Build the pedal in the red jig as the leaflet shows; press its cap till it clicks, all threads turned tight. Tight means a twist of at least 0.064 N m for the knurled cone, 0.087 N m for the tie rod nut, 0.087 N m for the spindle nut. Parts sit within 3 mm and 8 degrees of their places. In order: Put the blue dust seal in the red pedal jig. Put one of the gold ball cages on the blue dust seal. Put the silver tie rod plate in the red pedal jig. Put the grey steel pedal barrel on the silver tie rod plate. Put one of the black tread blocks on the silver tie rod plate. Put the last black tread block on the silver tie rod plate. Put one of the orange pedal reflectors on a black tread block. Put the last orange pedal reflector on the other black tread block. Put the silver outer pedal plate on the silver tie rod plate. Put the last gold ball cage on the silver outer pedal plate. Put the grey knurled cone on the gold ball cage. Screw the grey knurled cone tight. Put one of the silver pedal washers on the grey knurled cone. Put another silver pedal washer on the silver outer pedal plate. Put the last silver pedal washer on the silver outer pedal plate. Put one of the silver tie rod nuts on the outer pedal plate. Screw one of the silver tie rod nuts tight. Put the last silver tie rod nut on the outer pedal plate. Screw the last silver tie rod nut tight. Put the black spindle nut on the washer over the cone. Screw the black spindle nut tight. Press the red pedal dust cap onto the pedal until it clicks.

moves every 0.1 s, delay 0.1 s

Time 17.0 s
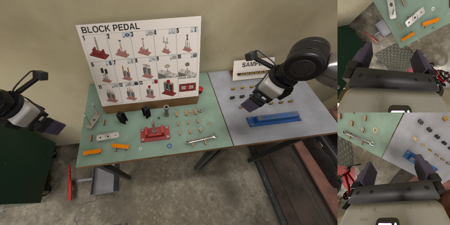C561 R570607322487598511566500575094e637564263 L406607300509598515583500445094e356564226 E492560

hold
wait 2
R499500500500499500460
R495500498498495498460
R489502495497488495460
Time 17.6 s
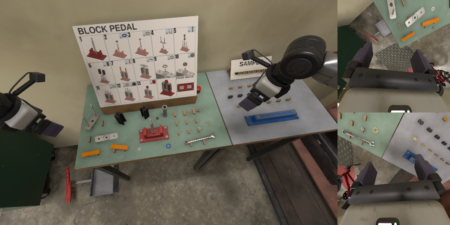C561 R569607323487599511565500576093e637564265 L405607300509598515584500445094e356564225 E492560

R478509492495478491460
R468517488493469488460
R460523486494461484460e462497539
R456525485496457482468e453496542
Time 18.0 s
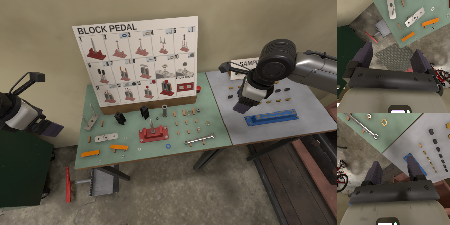C561 R558611319499600500534500594057e630564273 L405607300509599515584500445094e356564225 E492560

R455525485499457480500e449498541
R454524485501458481500e445498538
R454525485504459482500
R453524484507459483500
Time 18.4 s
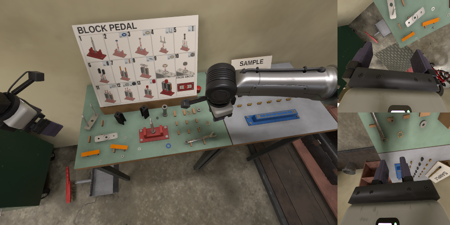C561 R540621313525596507472500596030e609562290 L405606300509599515584500445094e356564225 E492560

R453524483510459485500
R453523483511460486500
R453523482513460488500
R452523481515460490500e437505511
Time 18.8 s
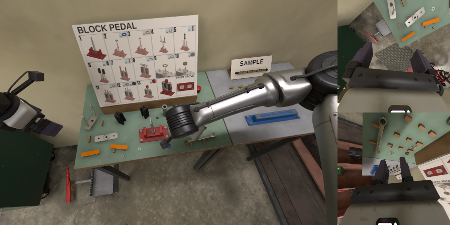C561 R520631306533586539423500564030e584564301 L405606300509599515584500445094e356564225 E492560

R455522481515463493500e441505506
R461520483513467496500
R474518488509477498500
R487515493505488500500
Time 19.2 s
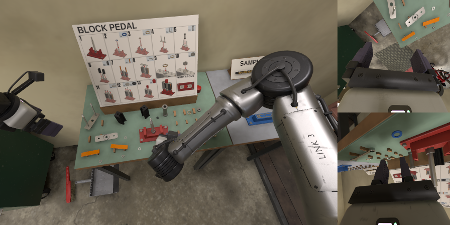C561 R502640299513573567402500518030e560566304 L405606300509599514584500445094e356564225 E492560

R496510498502496500500
hold
R500500501500500500500
hold
hold
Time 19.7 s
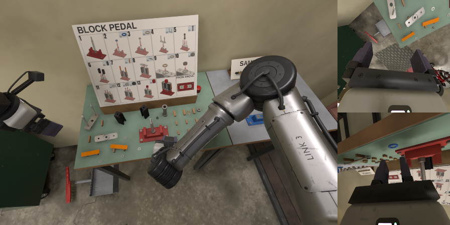C561 R500643298509571570401500512030e555569304 L405606300509598515584500445094e356564225 E492560

hold
hold
R500508501
R499516502
R499518501
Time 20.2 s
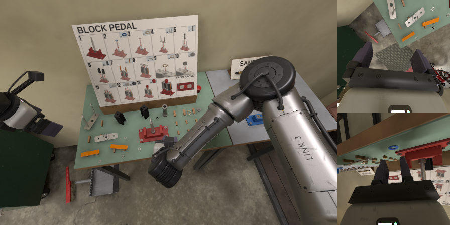C561 R500645298509571570401500512030e555570304 L405606300509598515584500445094e356564225 E492560

R499514501
R500507500
hold
R501502500
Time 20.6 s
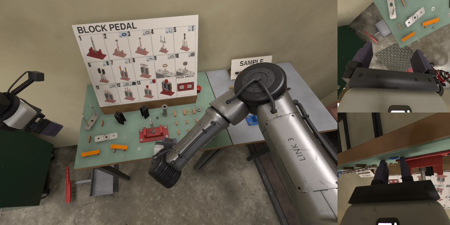C561 R500650299509571570401500512030e554574304 L405606300509598515584500445094e356564225 E492560

hold
R501502500500500500497
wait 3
R500502500500500500497
hold
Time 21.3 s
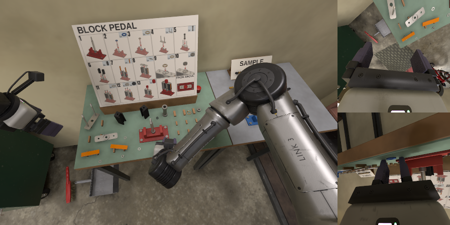C561 R500650299509570570401500512027e554574304 L405606300509598515584500445094e356564225 E492560

R500502500499500500497
hold
R500502500500500500497
hold
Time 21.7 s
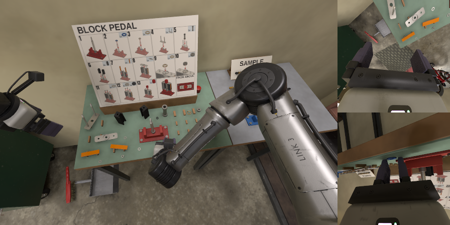C561 R500650299509571570401500512023e554574304 L405606300509598515584500445094e356564225 E492560

R501502500500500500497
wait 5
R501502500500500500511
hold
hold
hold
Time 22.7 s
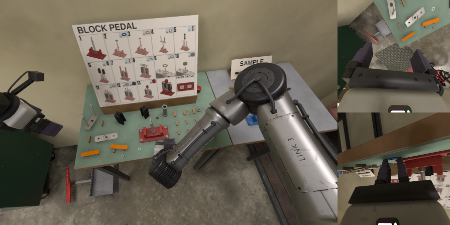C561 R500650299508570570401500512019e554574304 L405606300509598515584500445094e356564225 E492560

hold
hold
R503497500
R503489500
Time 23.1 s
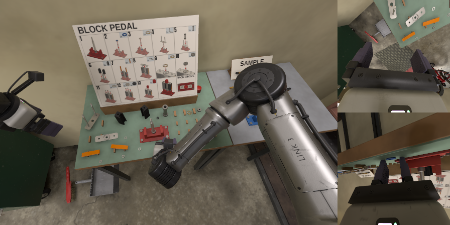C561 R499650299508570571401500512029e554574304 L405606300509598515584500445094e356564225 E492560

R501479501
R500472501
R499476501
hold
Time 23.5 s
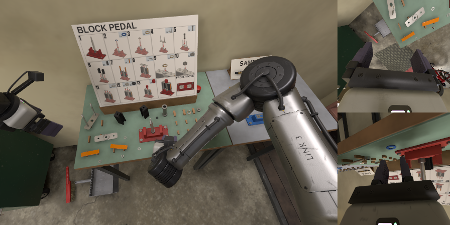C561 R500642299508571570401500512030e556568304 L405606300509598515584500445094e356564225 E492560

R500500500
hold
hold
R500500500
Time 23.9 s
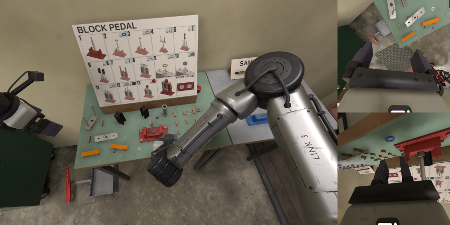C561 R500640299508571570401500512030e556567304 L405606300509598515584500445094e356564225 E492560

hold
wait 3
R501498500500509500500
R503497499500518500500
R503500499500529500500e478501498
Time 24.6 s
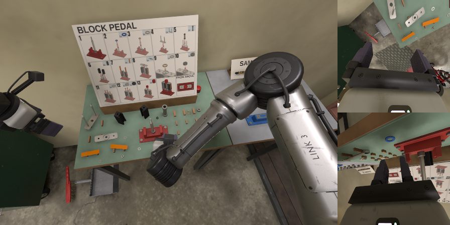C561 R500639299511571570401500516030e555567304 L405606300509598515584500445094e356564225 E492560

R504504499500535500500e469491496
R503507499500529500500e474495496
R502510499500517500500e487505498
R502508499
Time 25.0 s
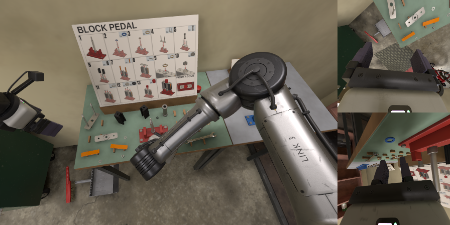C561 R502641298539571559417500555030e546566303 L405606300509599515584500445094e356564225 E492560

R501503499500502500500
hold
hold
hold
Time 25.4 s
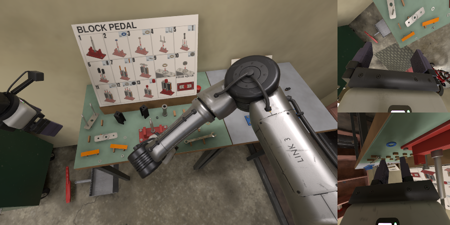C561 R502642298543571557420500561030e545568303 L405606300509598515584500445094e356564225 E492560

hold
hold
R501509501
R501518501
R501520500
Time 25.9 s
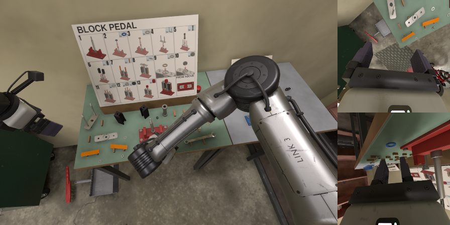C561 R502643298543571557420500560030e545569303 L405606300509598515584500445094e356564225 E492560

R501515499
R500508500
R500503500
hold
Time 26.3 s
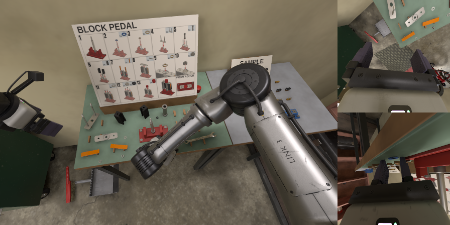C561 R502649298543570557420500560030e544573303 L405606300509598515584500445094e356564225 E492560

hold
hold
R500502500500500500497
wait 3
R500502500499500500497
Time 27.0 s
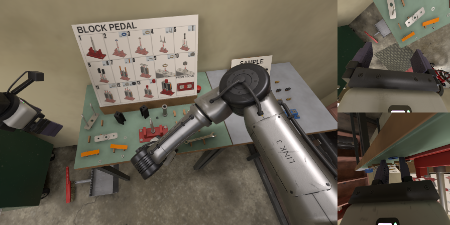C561 R502649298543570557420500560028e544573303 L405606300509598515584500445094e356564225 E492560

hold
R500502500500500500497
hold
R501502499500500500497
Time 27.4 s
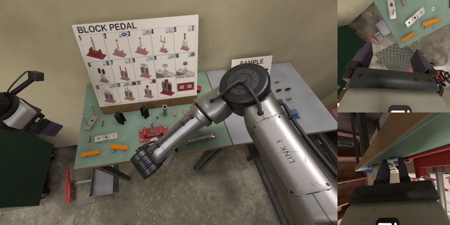C561 R502649298543571556420500560022e544573303 L405606300509598515584500445094e356564225 E492560

hold
R501502500499500500497
hold
hold
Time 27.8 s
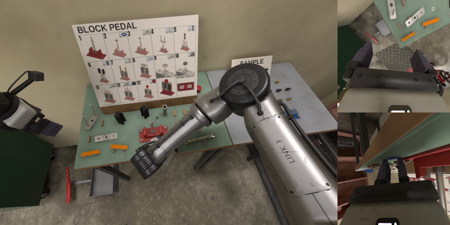C561 R502649298543571556420500560020e544573303 L405606300509598515584500445094e356564225 E492560

hold
R501502499500500500511
hold
hold
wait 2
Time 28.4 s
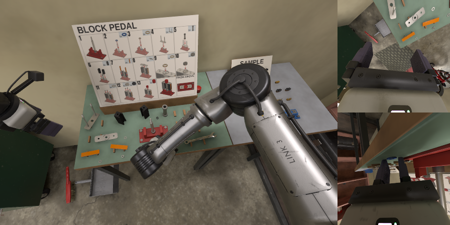C561 R502649298543571556420500560028e544573303 L405606300509598515584500445094e356564225 E492560

hold
R502497499
R502489498
R501479499
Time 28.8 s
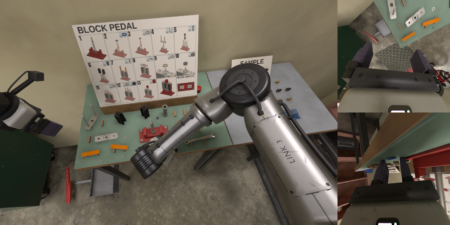C561 R502649298543571556420500560030e544573303 L405606300509598515584500445094e356564225 E492560

R500472501e503475500
R500476502e498473498
R500489500e493480497
R500500499e494491498
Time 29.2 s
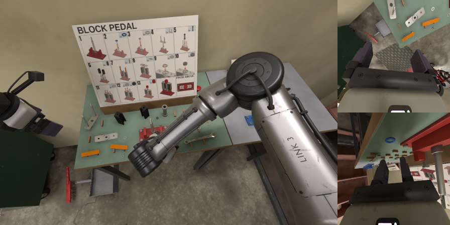C561 R502640298543571556420500560030e545564303 L405606300509598515584500445094e356564225 E492560

hold
hold
hold
hold
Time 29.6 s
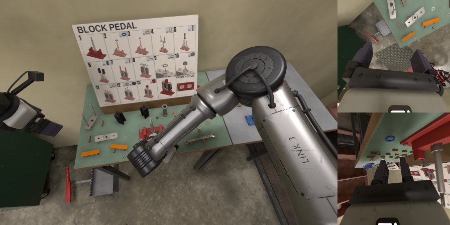C561 R502640298543571556420500560030e544562302 L405606300509598515584500445094e356564225 E492560

hold
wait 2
R500498501500493500500
R499496501500484500500
R498497501500473500500
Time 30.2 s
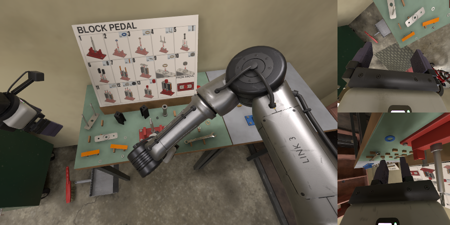C561 R502639298541571558418500558030e544561302 L405606300509598515584500445094e356564225 E492560

R496501501500465500500
R496502501500460500500
R496503501500459500500
R496503500500459500500e537500503
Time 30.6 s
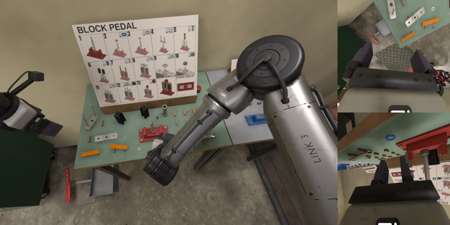C561 R501639299511571570401500515030e548555302 L405606300509598515584500445094e356564225 E492560

R496503499500462500500e553518505
R498506498500474500500e545524504
R499509499500487501500e526520502
R498508500500495501500e510512501
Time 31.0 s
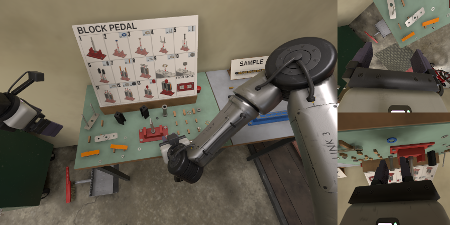C561 R499641299476571566406501465030e565559303 L406606300509598515584500445094e356564225 E492560

hold
hold
R501500500
hold
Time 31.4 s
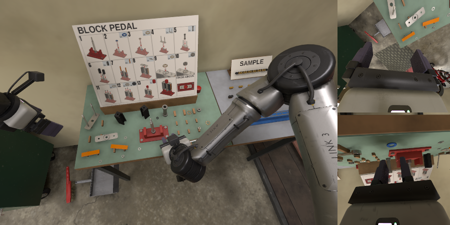C561 R499643299472571565408500460030e568562304 L405606300509598515584500445094e356564225 E492560

hold
hold
R500509500e505515501
R500517500e508528501
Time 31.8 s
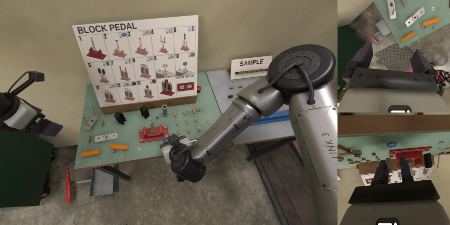C561 R499643299472570565408500461030e568562304 L405606300509598515584500445094e356564225 E492560

R500519500e509530501
R499514500e508523500
R500508500
R500503500
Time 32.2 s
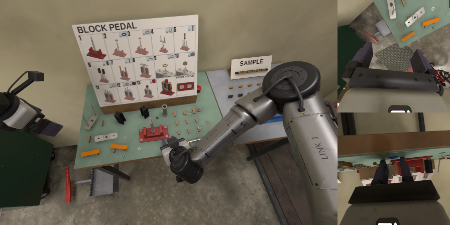C561 R499650299472571565408500461030e571573304 L405606300509598515584500445094e356564225 E492560

hold
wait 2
R500501500499500500497
hold
hold
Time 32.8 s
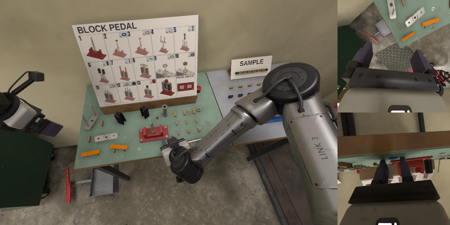C561 R499650299472571565408500461030e571574304 L405606300509598515584500445094e356564225 E492560

hold
R499501500500500500497
hold
R499501500500500500497
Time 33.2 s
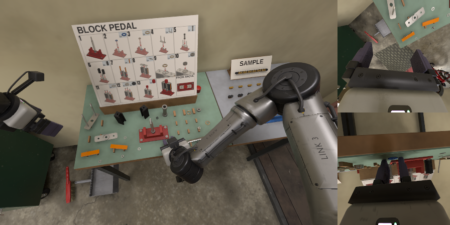C561 R499650299472571565408500461024e571574304 L405606300509598515584500445094e356564225 E492560

hold
R500501500500500500497
hold
R500501500500500500497
